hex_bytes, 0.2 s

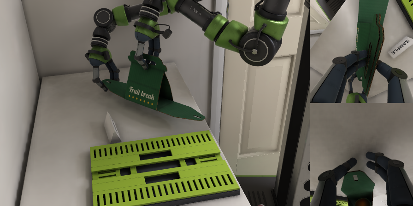R -198 654 1219, 20 97 -17, 62 1 79, 20, tips 0 -19 145, 12 18 147, -12 18 147. L -37 511 1092, 2 100 3, -62 3 -78, 0, tips 0 20 143, 12 5 144, -12 5 144. Base. Camera 686, -2 52 86, 100 4 0

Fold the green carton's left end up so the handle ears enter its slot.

7CA7F97E9800800800D76800800800800800800800800800800809957800800800FFF800800800800800800800800800800800800
